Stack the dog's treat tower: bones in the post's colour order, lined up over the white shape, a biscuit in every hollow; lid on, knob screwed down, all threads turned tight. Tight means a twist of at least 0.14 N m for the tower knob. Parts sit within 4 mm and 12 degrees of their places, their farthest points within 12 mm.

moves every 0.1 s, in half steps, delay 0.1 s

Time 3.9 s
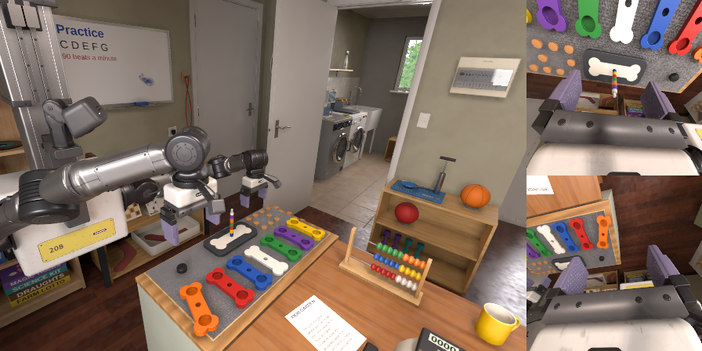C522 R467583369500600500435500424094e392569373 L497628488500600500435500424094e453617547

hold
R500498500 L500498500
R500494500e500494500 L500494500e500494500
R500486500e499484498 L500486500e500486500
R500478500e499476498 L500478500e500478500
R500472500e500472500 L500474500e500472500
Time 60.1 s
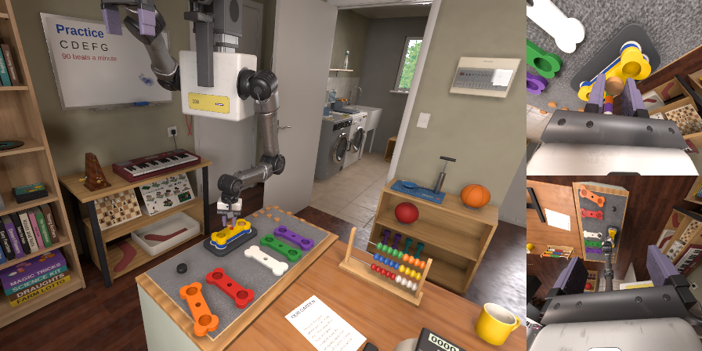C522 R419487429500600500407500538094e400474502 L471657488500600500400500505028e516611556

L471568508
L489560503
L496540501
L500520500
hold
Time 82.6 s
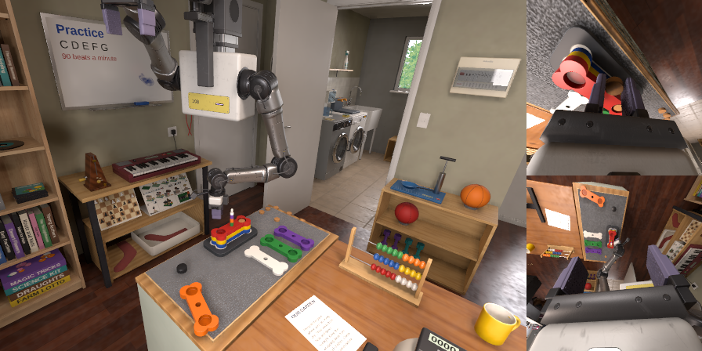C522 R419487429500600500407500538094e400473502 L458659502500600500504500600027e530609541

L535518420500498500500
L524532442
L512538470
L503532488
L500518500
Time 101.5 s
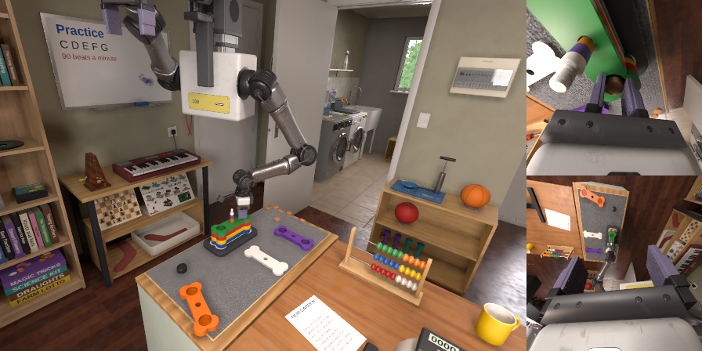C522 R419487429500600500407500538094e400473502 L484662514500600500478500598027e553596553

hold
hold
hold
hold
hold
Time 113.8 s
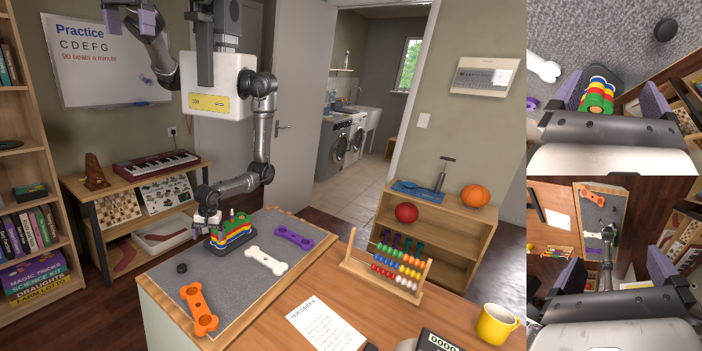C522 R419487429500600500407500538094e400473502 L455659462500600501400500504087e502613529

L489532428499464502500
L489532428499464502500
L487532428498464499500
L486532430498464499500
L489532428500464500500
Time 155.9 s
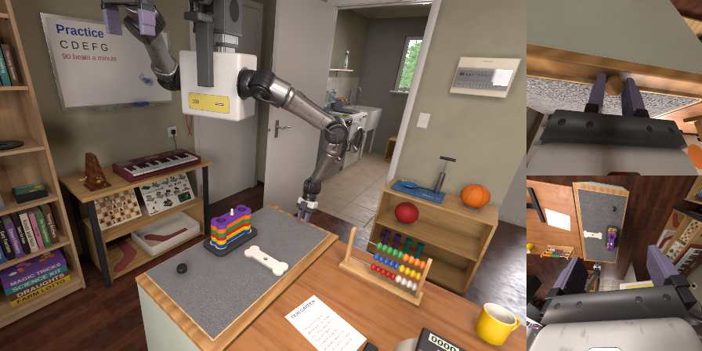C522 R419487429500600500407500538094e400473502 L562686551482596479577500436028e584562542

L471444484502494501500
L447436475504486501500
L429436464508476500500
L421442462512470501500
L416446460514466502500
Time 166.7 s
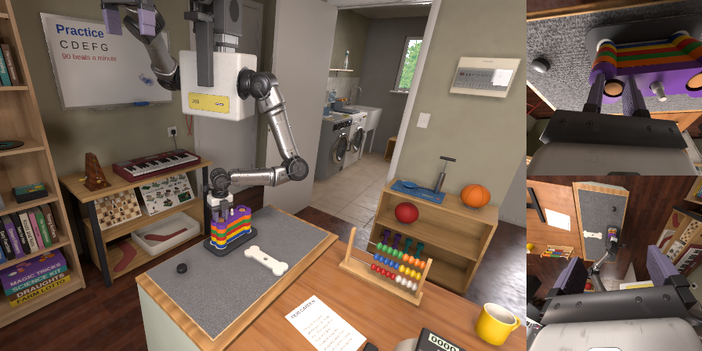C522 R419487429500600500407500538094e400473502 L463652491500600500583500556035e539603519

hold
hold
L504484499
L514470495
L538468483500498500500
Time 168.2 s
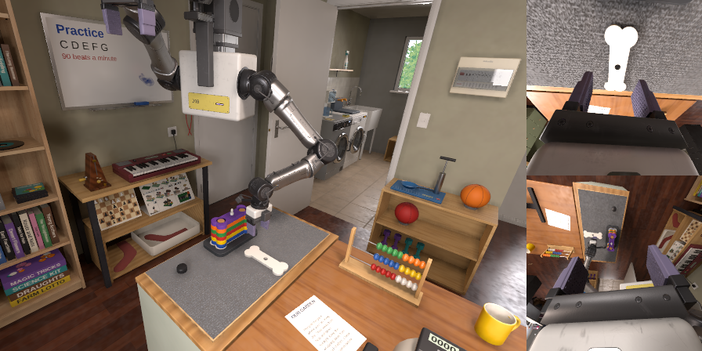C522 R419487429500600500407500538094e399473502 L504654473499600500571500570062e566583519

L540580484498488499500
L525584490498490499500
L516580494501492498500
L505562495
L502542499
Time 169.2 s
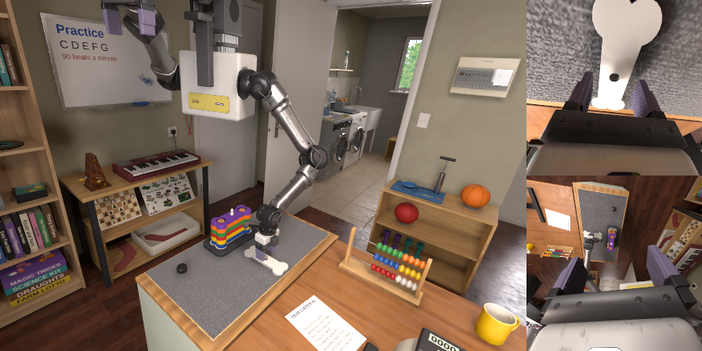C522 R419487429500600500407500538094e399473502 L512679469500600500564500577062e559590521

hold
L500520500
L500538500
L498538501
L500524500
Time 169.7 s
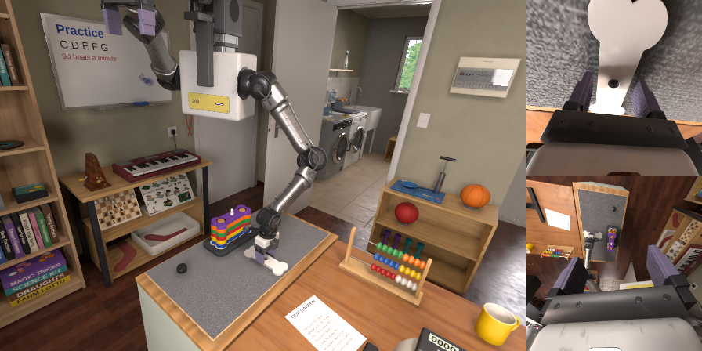C522 R419487429500600500407500538094e399473502 L512684470500600500564500577062e556593521

L501512498
hold
hold
L500498500500500500476
hold
hold
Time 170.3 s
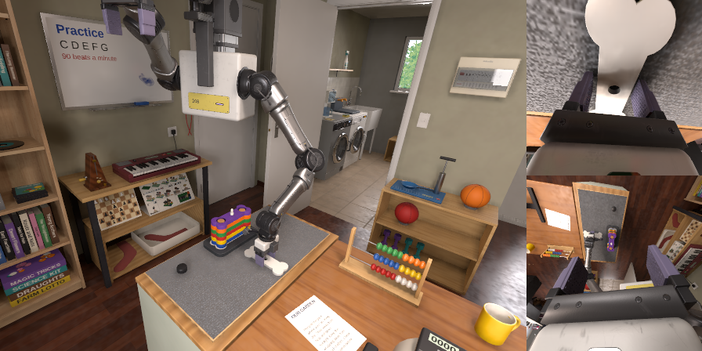C522 R419487429500600500407500538094e399473502 L512686469500600500564500577062e555593521

hold
hold
hold
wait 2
L500498500
L500482500
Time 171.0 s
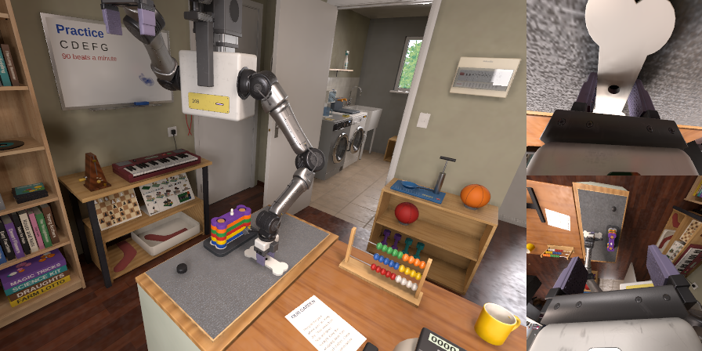C522 R419487429500600500407500538094e399473502 L512686469500600500564500577049e555593521

L500460500
L499438502500492500500e528480512
L495428505499482502500
L491434510500474500500
L490442508500468500500
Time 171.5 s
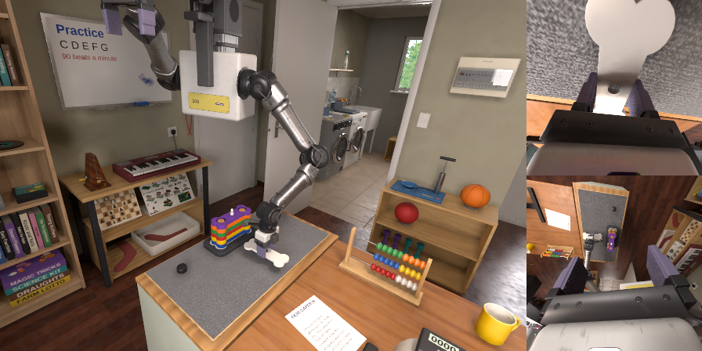C522 R419487429500600500407500538094e399473502 L512672470500600499558501582049e562589524

L485450510502462501500
L486452513502462501500
L482454514500462500500
L479456517500462500500
L474462520500462500500
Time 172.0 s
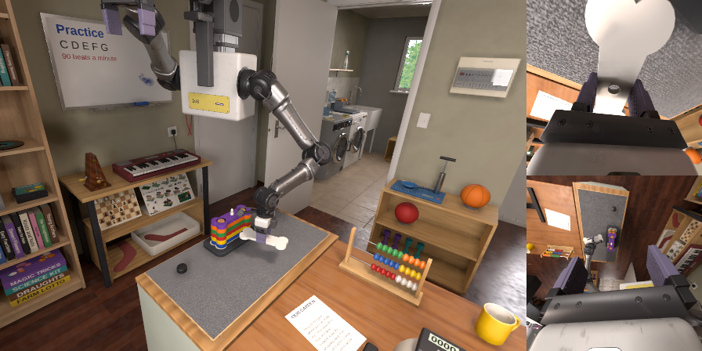C522 R419487429500600500407500538094e399473502 L508660473500600500531500595049e563588528

L473464522500462500500e483518533
L471466523500462500500
L467468528500464500500
L465472528500464500500
L465474528500462500500
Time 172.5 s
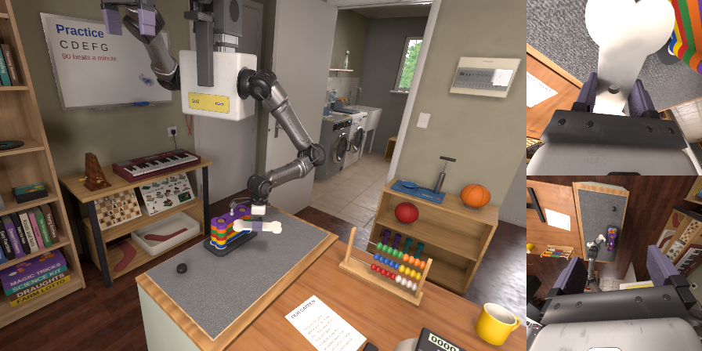C522 R419487429500600500407500538094e399473502 L501651479500600500496500600049e559593536

L465474528500462500500
L465476528500462500500
L463478529500462500500
L462480531500462500500
L460482531499464502500
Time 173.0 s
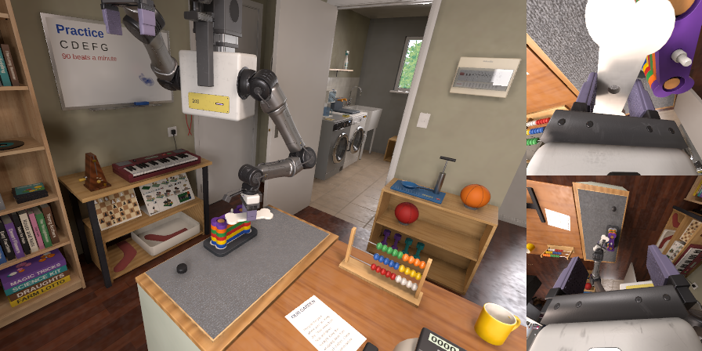C522 R419487429500600500407500538094e399473502 L492644487500600500462500593049e550599544

L460484531499464502500e445524541
L460488531500462500500
L459494534502462501500
L457500536500468500500
L455504535500474500500
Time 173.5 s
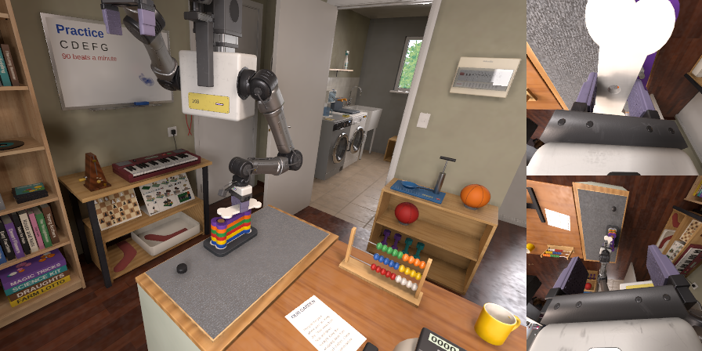C522 R419487429500600500407500538094e399473502 L481640496500600500431500572049e533605558

L463512529500482500500
L476518520
L489514511500498500500
hold
hold
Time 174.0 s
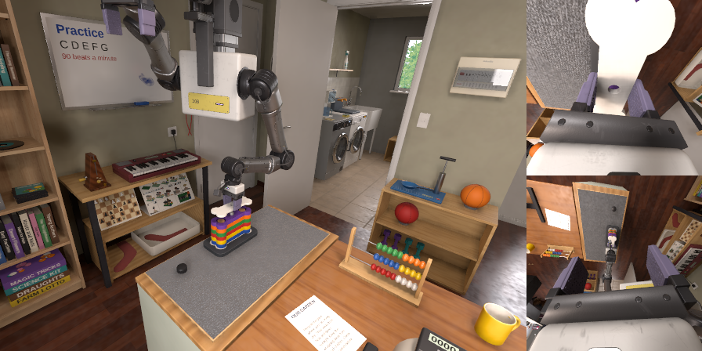C522 R419487429500600500407500538094e399473502 L474643502500600500423500564049e528606562

hold
L501512498
L501524498501500498500
L501528498
L501524498499500498500
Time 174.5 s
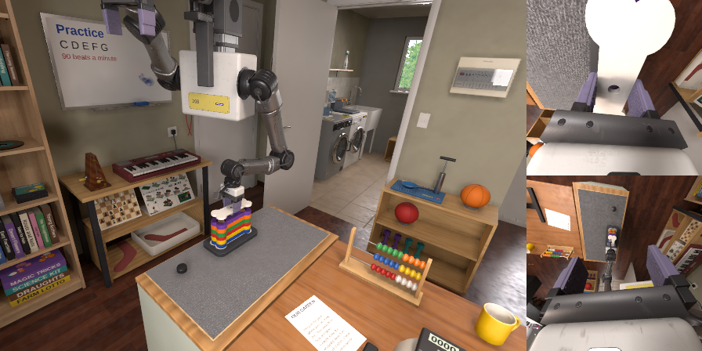C522 R419487429500600500407500538094e399473502 L474647502501600500423501564049e528606562

L500520500
L500518500
L500514500
L500512500
hold
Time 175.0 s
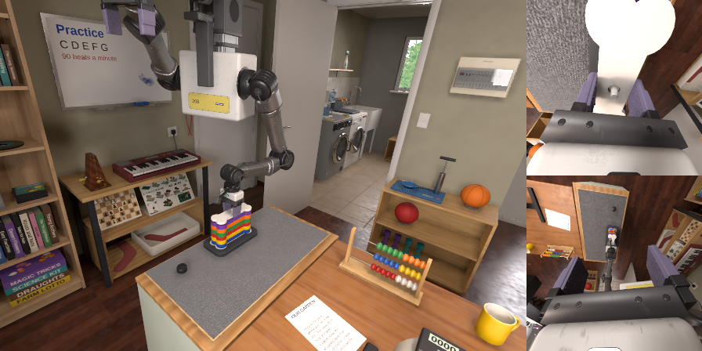C522 R419487429500600500407500538094e399473502 L474652501502600499423502564049e528606562

L500502500
hold
hold
L500502500500500500511
hold
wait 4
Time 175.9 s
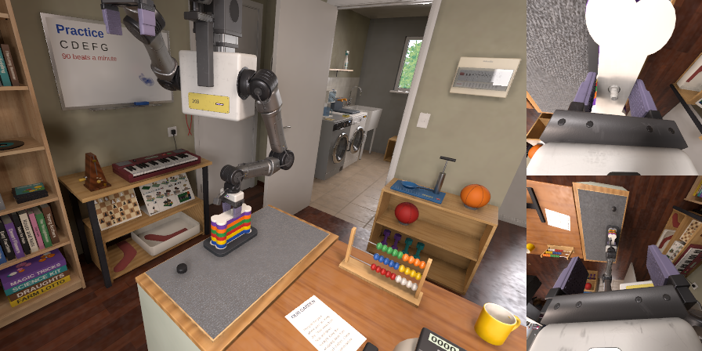C522 R419487429500600500407500538094e399473502 L474652502501600500423501564058e528606562

L499488498500500500490
L497470495
L486456482500496500500
L469454460500490500500
L451464439500484500500
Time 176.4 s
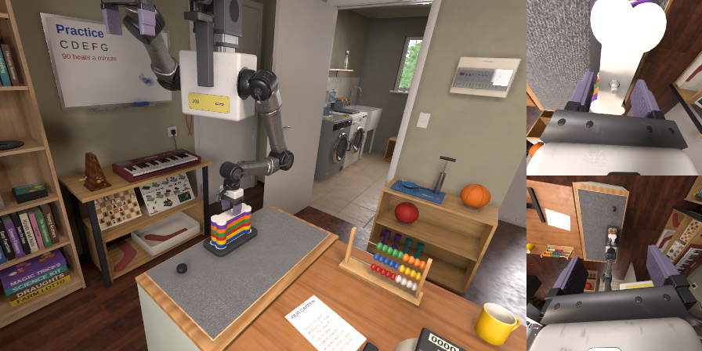C522 R419487429500600500407500538094e399473502 L473647500501600500423501564055e527607561

L440486423500476500500
L436506416500472500500
L435520413499468502500
L435528413499468502500
L435532413499468502500
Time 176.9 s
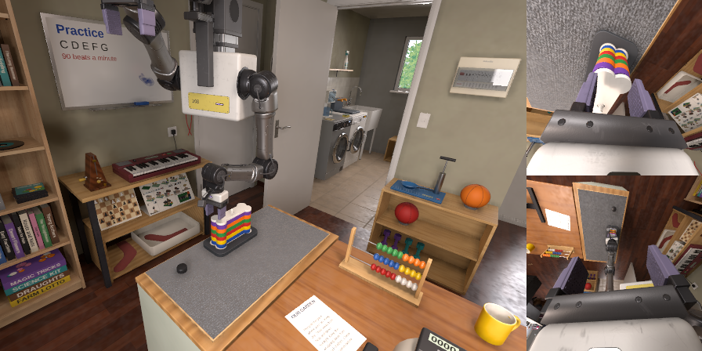C522 R419487429500600500407500538094e399473502 L458645481501600500411501545050e505613545

L435536413498468499500
L438544416498468499500
L440554423499468502500
L447564429499468502500
L456572442499472502500
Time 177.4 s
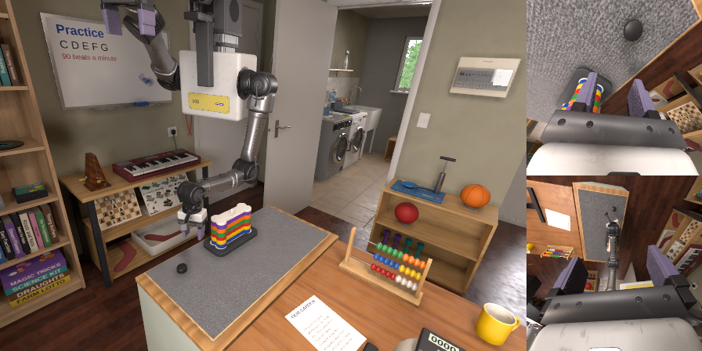C522 R419487429500600500407500538094e399473502 L440656459501600500402501518050e484611528

L468578458498480501500
L482572474498486499500
L492556490
L499534496
L502516501
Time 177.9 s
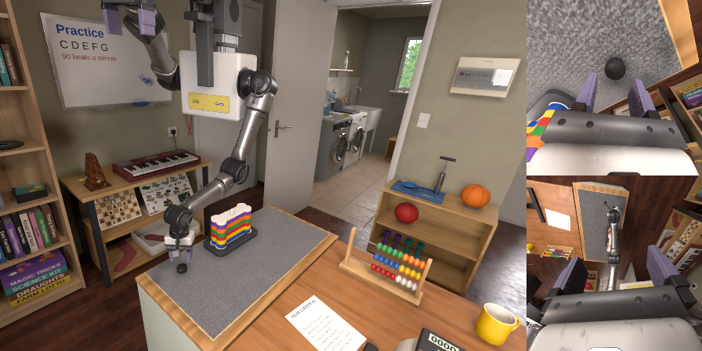C522 R419487429500600500407500538094e399473502 L432673449501600500400501501050e474607516

hold
hold
hold
L500508500500506500500
L500516500500512500500
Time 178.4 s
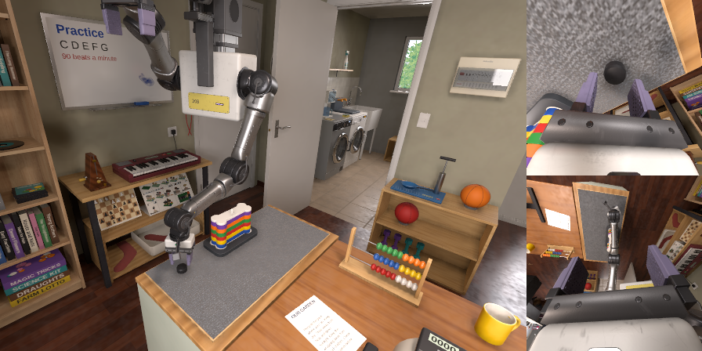C522 R419487429500600500407500538094e399473502 L432675449500600500400500501050e475607516

L501522498500516500500
L501524498500518500500
L501524498499516502500
L500526500
L500524500500504500500
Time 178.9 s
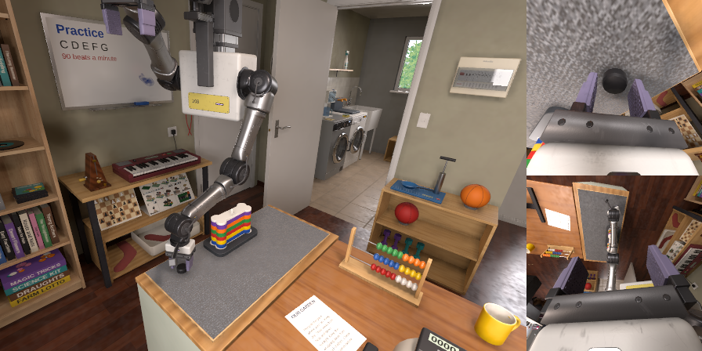C522 R419487429500600500407500538094e399473502 L433681449500600500401500515050e475606513

L498516501
L500508500
L500502500
hold
L500500500500500500460
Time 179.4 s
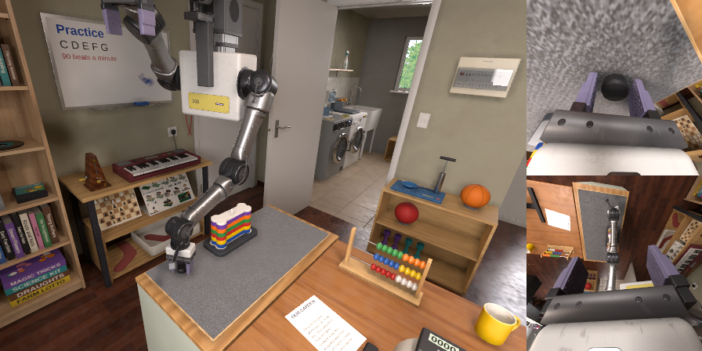C522 R419487429500600500407500538094e399473502 L433684449500600500401500516050e475605511

L500500500500500500460
L500500500500500500460
L500500500500500500460
L500500500500500500460
hold
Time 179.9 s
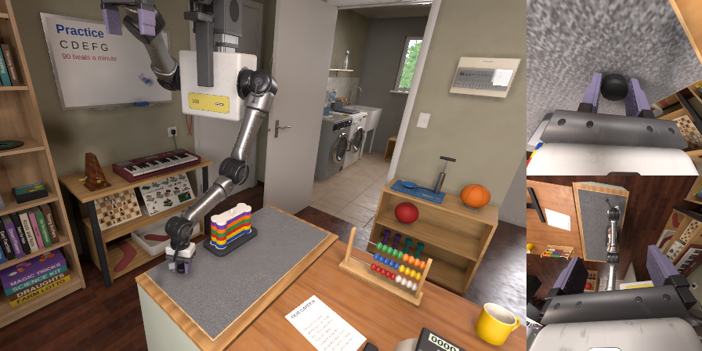C522 R419487429500600500407500538094e399473502 L432684449500600500401500516038e475605511

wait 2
L500496500
L501480502
L505460505
L516438519
L526424534
L538418552
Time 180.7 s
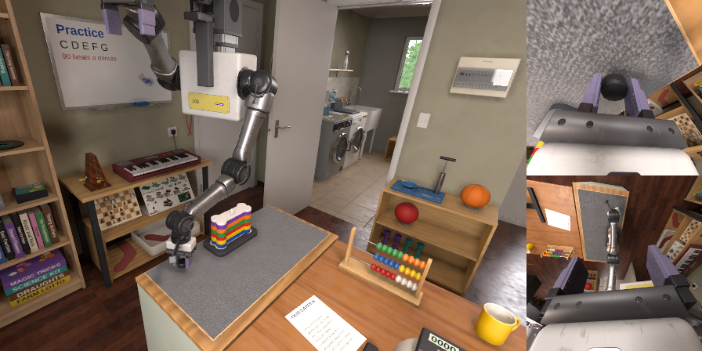C522 R419487429500600500407500538094e399473502 L435674452500600500401500516038e479609520

L544420560
L550422566500498500500
L552426568501496498500
L553432571502490499500
L554436573502484501500
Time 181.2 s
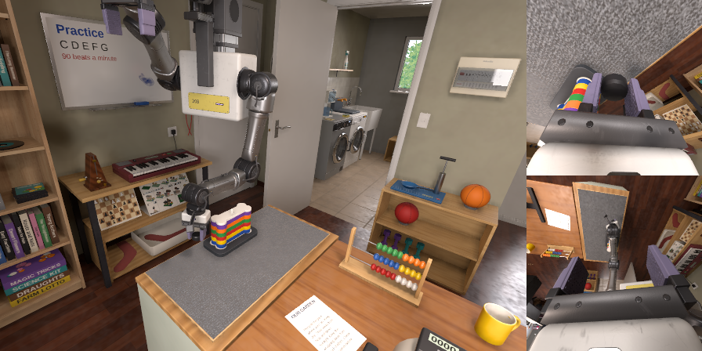C522 R419487429500600500407500538094e399473502 L446655466500600499401500515038e488613536

L558440576500480500500
L559446579501480498500
L562460582502480499500
L564474584502478501500
L562490584500480500500
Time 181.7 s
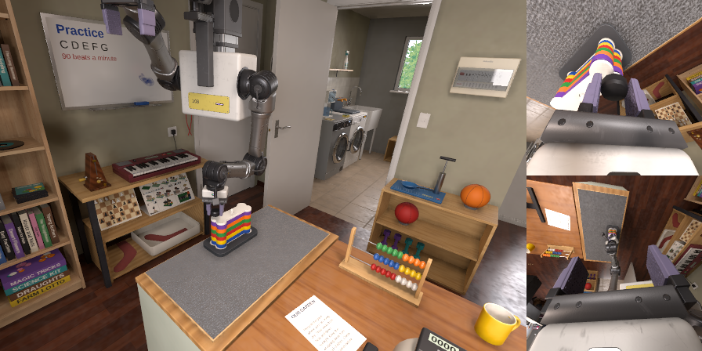C522 R419487429500600500407500538094e399473502 L463640487500600500400500497038e498610562

L556502574501484498500
L539514552501492498500
L525518530
L511512513
hold
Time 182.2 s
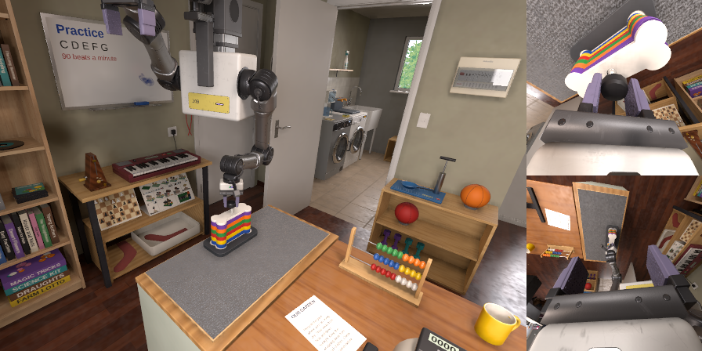C522 R419487429500600500407500538094e399473502 L473641501500600500401500487038e504606576

hold
hold
L500502500
L501504498
L501508498
L501510498
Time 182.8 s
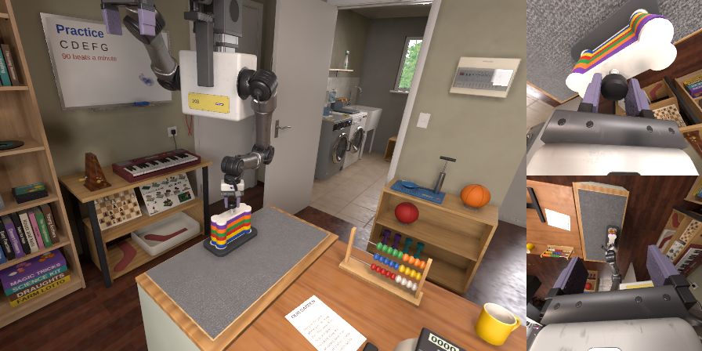C522 R419487429500600500407500538094e399473502 L474642502500600500401500488038e505605577

L500510500
L500510500
L500510500
L500512500
L500512500
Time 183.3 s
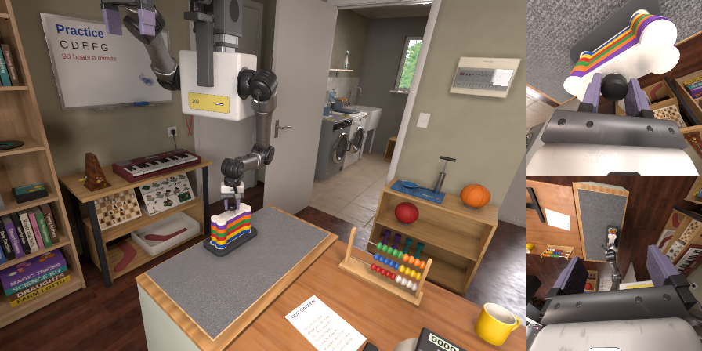C522 R419487429500600500407500538094e399473502 L474645502500600500401500488038e505605577

L500510500
L500508500
L500506500
L500500500
hold
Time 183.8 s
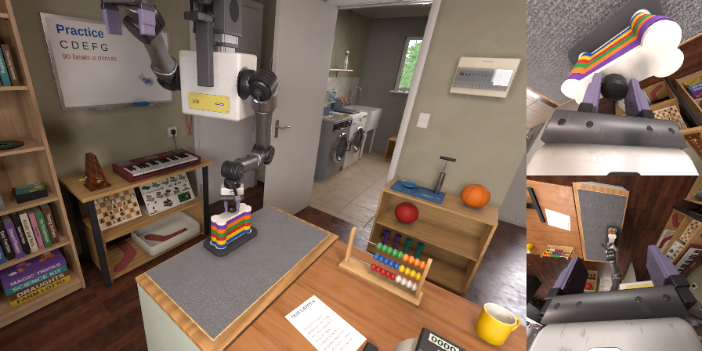C522 R419487429500600500407500538094e399473502 L474647502500600500401500488038e505605577

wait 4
L501502498500542500500
L501502498500582500500
L501502498500602500500
L501502498500604500500
L501502498500606500500
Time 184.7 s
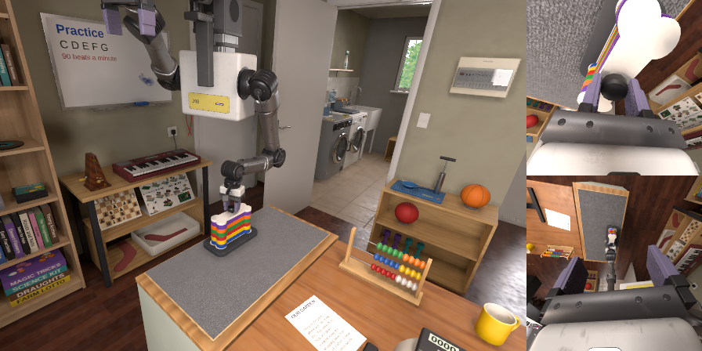C522 R419487429500600500407500538094e399473502 L474647502500600500409500542038e518606570

L499502498501606498500
L499502498501604498500
L498502499500604500500
L498502499498606499500
L498502499498604499500
